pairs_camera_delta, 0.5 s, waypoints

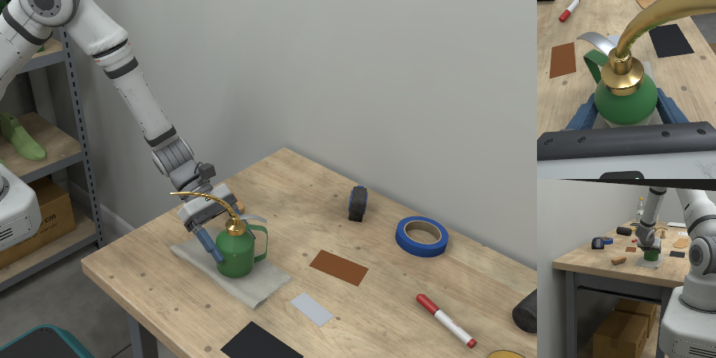R -69 135 1079, 57 81 -13, -69 39 -62, 75. Camera 781, 4 -82 -57

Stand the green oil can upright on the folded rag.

position x=+0 y=+4 z=+3 rotation rx=+0.0 ry=-0.2 rz=-0.3 grip=+27
